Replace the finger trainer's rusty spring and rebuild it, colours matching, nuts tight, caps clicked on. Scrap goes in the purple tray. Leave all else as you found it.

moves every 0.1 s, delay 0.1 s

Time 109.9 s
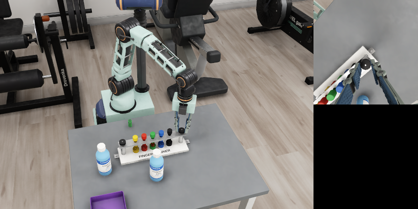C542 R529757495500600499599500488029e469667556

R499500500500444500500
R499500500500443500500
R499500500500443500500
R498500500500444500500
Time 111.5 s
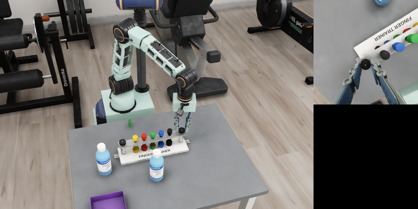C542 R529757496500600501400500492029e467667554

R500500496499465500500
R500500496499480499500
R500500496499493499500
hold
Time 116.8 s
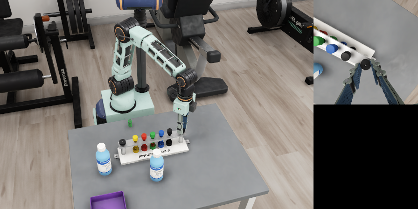C542 R529757495500600500542500591028e468667556

R499500499499444500500
R498500499499445500500
R498500498500444500500
R499500498499444500500
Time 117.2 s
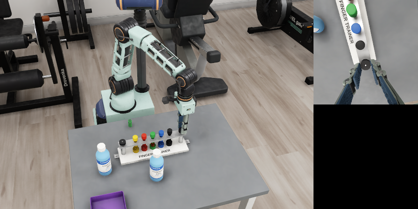C542 R529757495501600500461500592028e467667555

R499500498499444500500
R499500498499445500500
R499500498499444500500
R499500497499444500500
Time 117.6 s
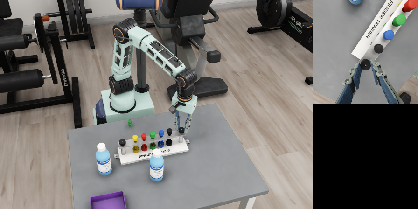C542 R529757496500600501405500533028e467667554

R499500497499445500500
R500500497499453500500
R500500497499464500500
R500500497499480499500
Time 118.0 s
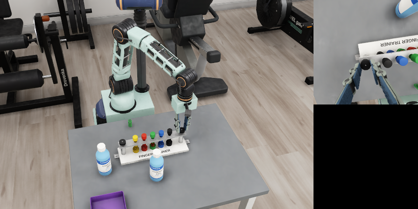C542 R529757496500600501410500457028e466667553

hold
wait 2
R500500499500500500500
hold
hold
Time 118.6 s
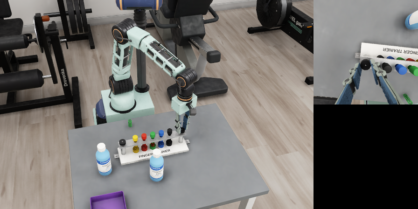C542 R529757496500600501420500441028e466667553

hold
R500500500500500500500
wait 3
R500500499499515500510
R500500498499531500500
R500500497499543500500
R500500497500551500500
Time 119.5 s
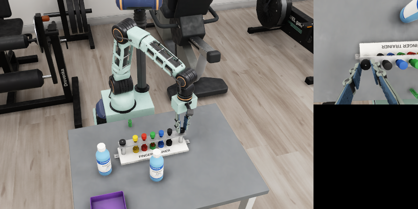C542 R529757496500600500409500460028e466667554

R500500497500555500500
R500500499500556500500
R500500501500556500500
R500500501500556500500
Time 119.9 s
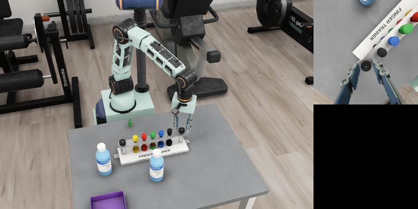C542 R529757495500600500407500537039e467667554

R500500500500556500500
R500500500500555500500
R500500500500556500500
R500500500500556500500
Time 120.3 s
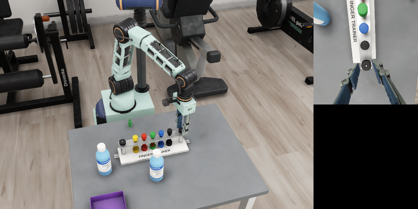C542 R529757495500600500464500593038e467667555

R500500500500556500500
R500500500500556500500
R500500500500556500500
R500500500500556500500
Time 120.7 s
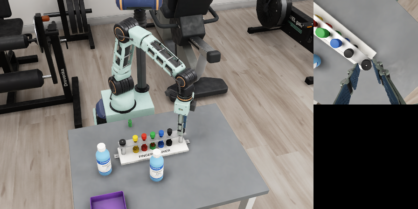C542 R529757495500600500545500589038e468667556

R500500500500556500500
R500500500500556499500
R500500500500556499500
R500499500501556500500
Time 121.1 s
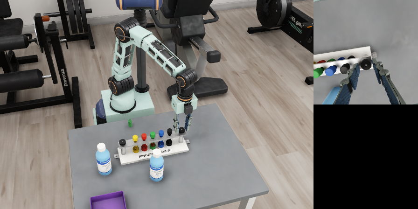C542 R529757495500600499596500526038e469667556

R501500500501557500500
R500500500500554500500
R500500501500544500500
R500500500500532500479
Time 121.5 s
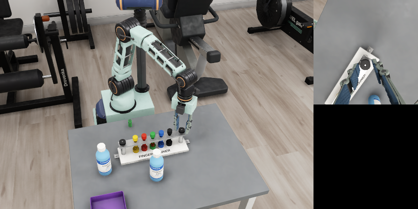C542 R529757495500600500584500447038e469667557

R500500500500520500500
R500500500
R501500500500489500500
R501500500500473500500
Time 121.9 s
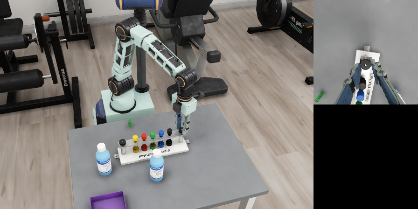C542 R529757495500600500563500422029e469667557

R501500500500458499500
R501500500500448500500
R500500500500444500500
R500500500500444499500
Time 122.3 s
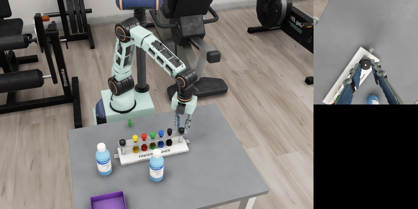C542 R529757495500600500595500468029e469667556

R500500500500444500500
R500500500500445500500
R499500500500445500500
R499500500500444500500
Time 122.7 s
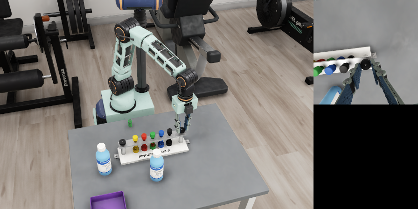C542 R529757495500600500587500549029e469667556

R499500500500443500500
R498500500500443500500
R498500499500444500500
R498500499500445500500
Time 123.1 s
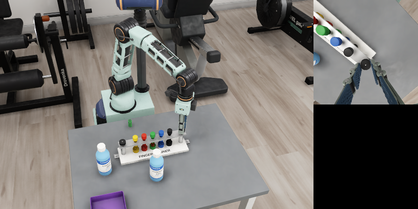C542 R530757495500600500522500598029e468667555

R498500499500445500500
R498500498499445500500
R499500498499444501500
R499500498499444501500
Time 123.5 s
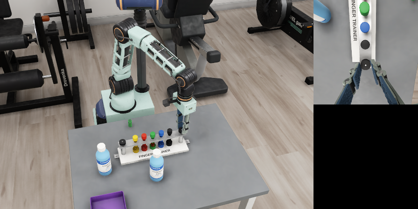C542 R529757495501600500442500582029e467667555

R499500498499444500500
R499499498499445500500
R499499497499445500500
R499499497499446500500
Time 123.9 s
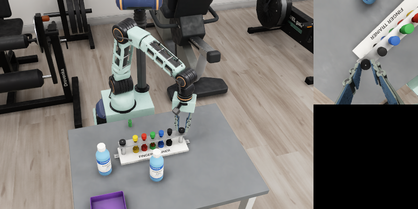C542 R529757496500600500401500513029e466667554

R500498497499453500500
R500497497499464500500
R500498497499480500500
hold
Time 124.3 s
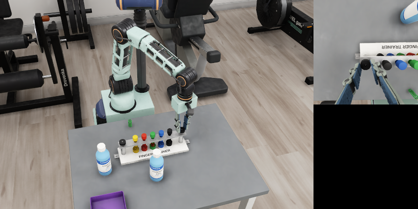C542 R529756496500600500415500447029e466667553

R500500498499499500500
hold
R500499498500501500500
R500493498500506499500
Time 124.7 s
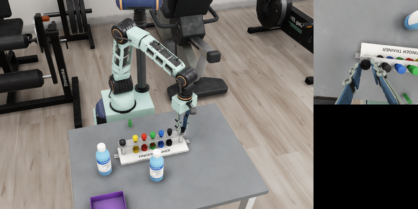C542 R529756496500600500419500441029e466667554

R501487498499513499500
R503482501499521500500
R506480506500529500500
R512486517500538500500
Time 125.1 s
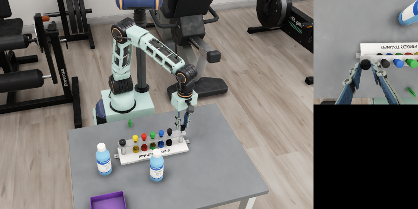C542 R529751496500600500410500455029e465667555

R517495525500546500500
R520505528500551500500
R519511526501554500500
R517518523501555499500
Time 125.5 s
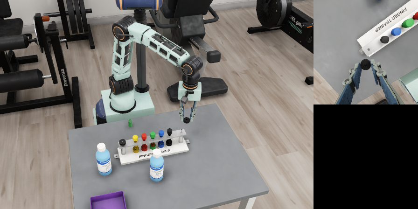C542 R536749505500600499402500519029e466666558

R514524520500556499500
R511529515500555500500
R508533511501554500500
R506537507501551499500
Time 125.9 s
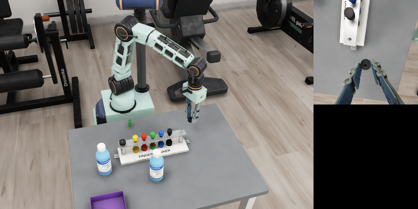C542 R542758513500600499447500585029e469667558

R503537504500545499500
R501529502500529500500
R500518500500513500500
R500508499
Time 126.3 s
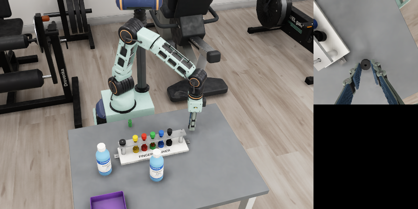C542 R544773516500600500506500600029e473668555

R500503500
hold
hold
hold
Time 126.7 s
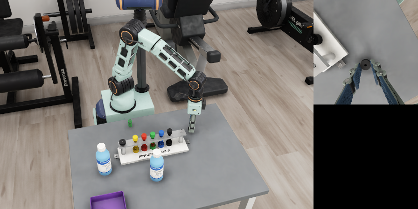C542 R544776516500600500510500600029e474668554

R500501500
R500503500
R500505500
R500505500
R500505500
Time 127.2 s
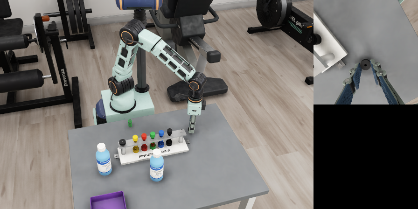C542 R544777516500600500510500600029e474669554

R500500500
hold
hold
hold
hold
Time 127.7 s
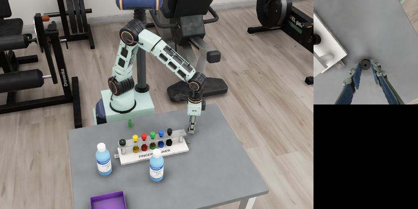C542 R544777516500600500510500600029e474669554

hold
R500500500500500500514
hold
hold
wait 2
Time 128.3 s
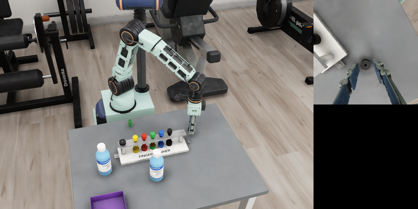C542 R544777516500600500510500600043e474669554

R500495500
R500489500499501500500
R499479500499508500500
R497471499500519500500
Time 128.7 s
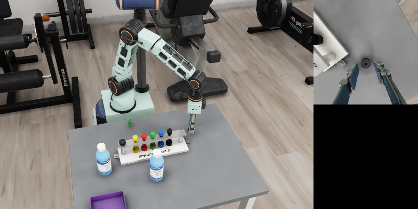C542 R544774516500600499512501599043e474668554

R490464496501533500500
R482458491500545500500
R473462488500552500500
R468472486500554500500
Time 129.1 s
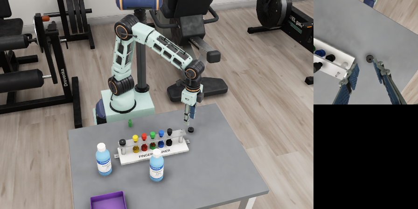C542 R538758513500600499561500579043e468666560

R466481484501554500500
R464486483501555500500
R464491483500555500500
R465494484500555501500
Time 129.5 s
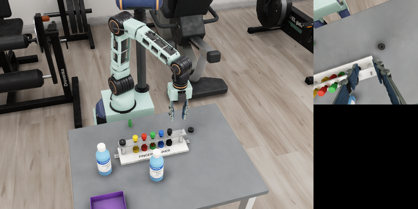C542 R523750506501600500600499509043e461665566

R465496483500555501500
R466498483500555500500
R466499484500554500500
R466500484500554501500
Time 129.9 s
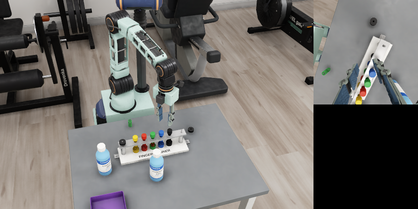C542 R508748499501600500574499433043e457664570

R465501484500554501500
R464500484500554500500
R463500483500555500500
R463500482500555500500
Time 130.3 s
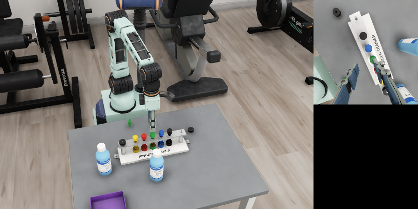C542 R492748492501600500502500400043e455664571

R461500481500555500500
R458500480500554500500
R457500480500551501500
R459501481500546501500
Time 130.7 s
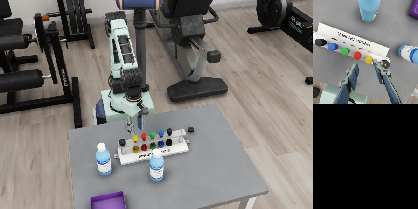C542 R475748484501600500429501430043e455664569

R468502485500534500500
R479503490500521500500
R490503495500510501500
hold
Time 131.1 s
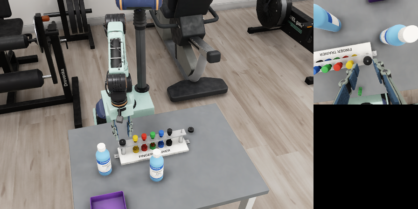C542 R463749478501600500405501467043e455664565

hold
hold
hold
R499503500
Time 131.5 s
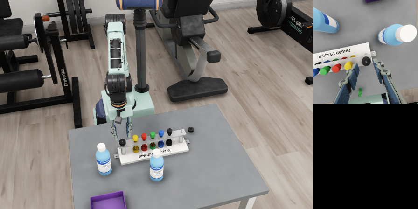C542 R462749478500600500405500468043e455664564

R499508499
R498514499
R499517499
R499515500
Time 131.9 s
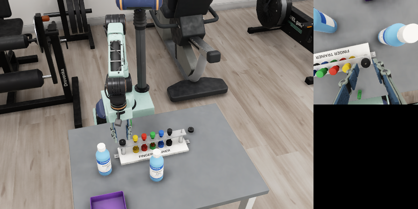C542 R462754477500600500405500468043e455665564

R500511500
hold
hold
R500500500500500500474
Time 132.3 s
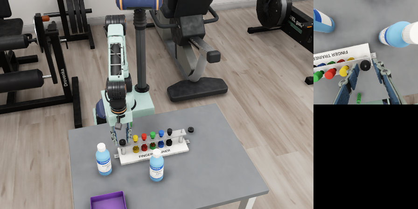C542 R462757477500600500405500468043e455665562

hold
hold
hold
hold
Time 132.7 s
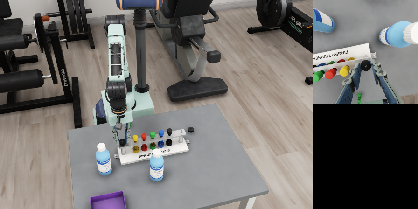C542 R462758477500600500405500468029e455665562

hold
R499500500500498500500
R499500500500486500500
R499500499500472500500
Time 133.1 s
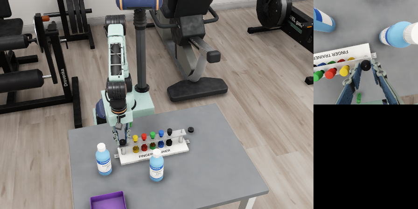C542 R462758477500600500406500465029e455665562

R499500499499459500500
R499500499499449500500
R499500499499444500500
R499500499499444501500
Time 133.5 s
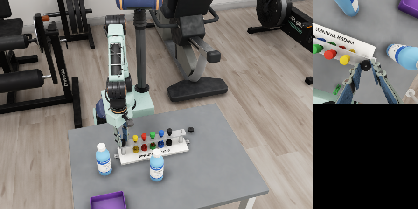C542 R462757478501600500446500416029e455665562

R498500499499444501500
R498500499499444501500
R498500499499444500500
R498500498499444500500
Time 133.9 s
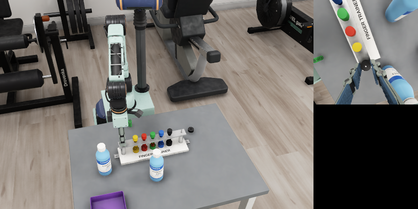C542 R462757478500600501525500403029e455665562

R498500498499444500500
R498500498498445500500
R499500498498445500500
R499500498499444500500
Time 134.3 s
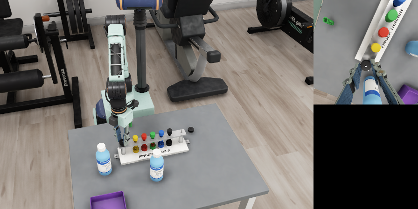C542 R462757478500600501588500452029e455665562

R499500498499444500500
R499500498499444500500
R499500498499444500500
R499500498499445500500
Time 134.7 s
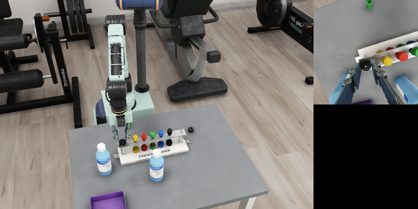C542 R462757478500600501595500532029e455665562

R499500498499444499500
R500500498499444499500
R500500498499445500500
R500500498499444500500
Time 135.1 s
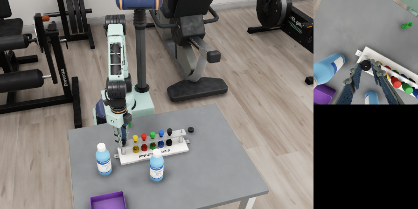C542 R462757478500600500541500591029e455665563

R500500498499444500500
R500500498499444500500
R500500499499444500500
R500500499499444500500
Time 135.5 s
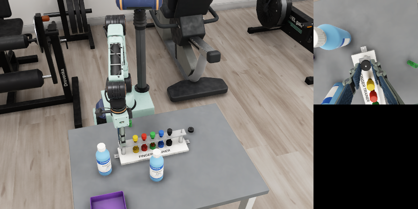C542 R462757478500600500461500592029e455665562

R500500499499445500500
R500500499499447500500
R500500499499455500500
R500500499499464500500
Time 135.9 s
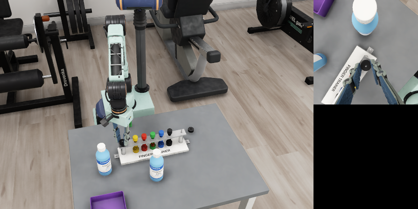C542 R462757477500600501407500537029e455665562

R499500500499479500500
hold
hold
hold
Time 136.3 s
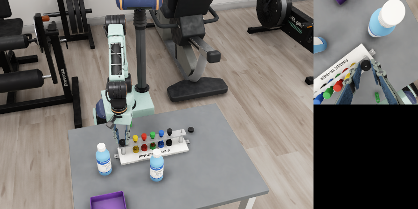C542 R462757477500600500401500511029e455665563

R499500499500513499510
R499500499500528499500
R499500500500540500500
R500500501500547500500
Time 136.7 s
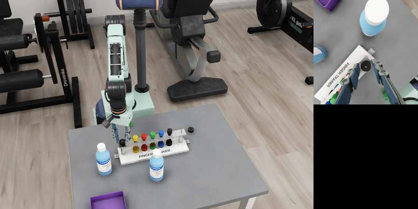C542 R462757477500600500407500537039e455665562

R500500500500551500500
R500500500500552500500
R500500500500552500500
R500500500500552500500
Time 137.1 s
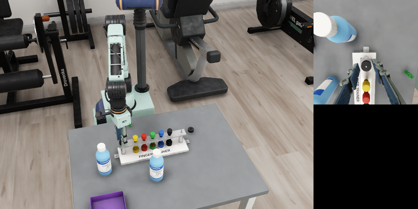C542 R462757477500600500458500591039e455665562

R500500500500552499500
R500500500500551499500
R500500500500552500500
R500500500501551500500
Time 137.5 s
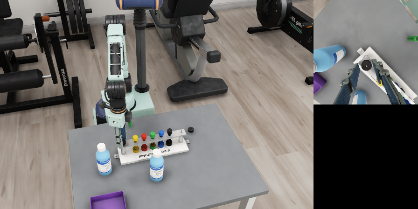C542 R462757477500600499533500594039e455665563

R500500500501552500500
R500500500500551500500
R500500500500552500500
R500500500500552500500
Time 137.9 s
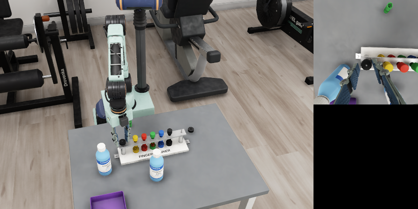C542 R462757477500600500589500545039e455665562

R500500500500552500500
R501500500500552500500
R500500500500552499500
R500500500500551499500
